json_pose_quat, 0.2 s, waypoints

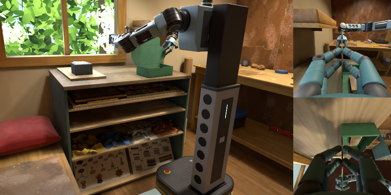R 568 -167 1015, 0 64 -77, -100 2 2, 0, tips 19 -7 132, 19 9 132, -19 8 131, -19 -9 131. L 575 73 1113, -2 -100 0, -100 2 2, 0, tips 19 8 132, 19 -8 132, -19 -8 131, -19 9 131. Base. Camera -798 1043 1180, 76 -58 -29, -60 -80 4
{"right": {"position": [0.568, -0.167, 1.015], "rotation": [0.236, -0.655, 0.675, 0.246], "gripper": 0.000, "thumb": [0.019, -0.007, 0.132], "index": [0.019, 0.009, 0.132], "middle": [-0.019, 0.008, 0.131], "ring": [-0.019, -0.009, 0.131]}, "left": {"position": [0.575, 0.073, 1.113], "rotation": [0.510, 0.498, -0.502, 0.490], "gripper": 0.000, "thumb": [0.019, 0.008, 0.132], "index": [0.019, -0.008, 0.132], "middle": [-0.019, -0.008, 0.131], "ring": [-0.019, 0.009, 0.131]}, "base": [0.000, 0.000, 0.000]}

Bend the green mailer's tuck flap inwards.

{"right": {"position": [0.568, -0.167, 1.014], "thumb": [0.019, -0.004, 0.131], "index": [0.019, 0.006, 0.131], "middle": [-0.019, 0.005, 0.130], "ring": [-0.019, -0.006, 0.130]}, "left": {"position": [0.570, 0.073, 1.111], "rotation": [0.478, 0.468, -0.532, 0.519], "gripper": 0.001, "thumb": [0.019, 0.005, 0.131], "index": [0.019, -0.004, 0.130], "middle": [-0.019, -0.005, 0.130], "ring": [-0.019, 0.007, 0.130]}}
